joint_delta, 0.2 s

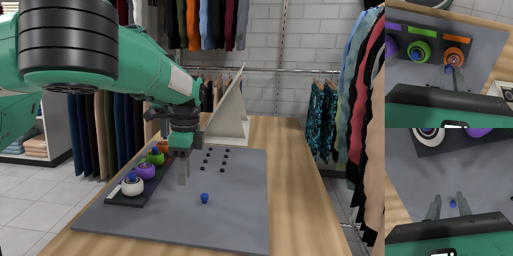R joints 104 35 -114 106 -83 71 -94, 553 -143 78, 0 1 -100, 30 95 1, 34. L joints 98 38 -103 114 -88 80 -122, 513 130 100, 1 0 -100, 30 95 0, 19. Torso joints 551. Base. Camera 503 -834 421, 10 95 -30, 100 -10 1

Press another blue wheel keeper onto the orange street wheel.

R481489506430504503444500 L501518499512500504494481 B500500500
